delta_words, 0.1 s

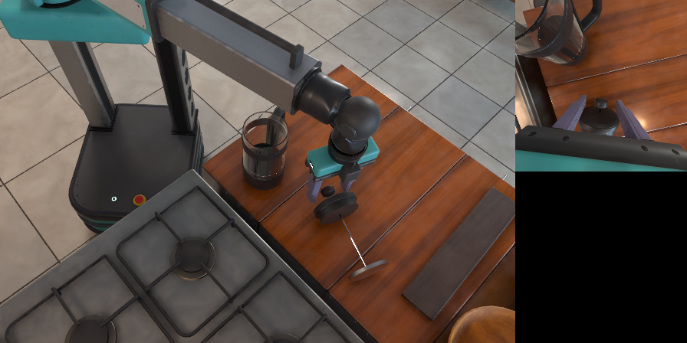R 169 830 465, -2 100 5, 93 0 36, 70. Camera 849, 1 85 52, 100 -2 0

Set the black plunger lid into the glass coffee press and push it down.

R right 1 down 11 away 1 tipaway 0
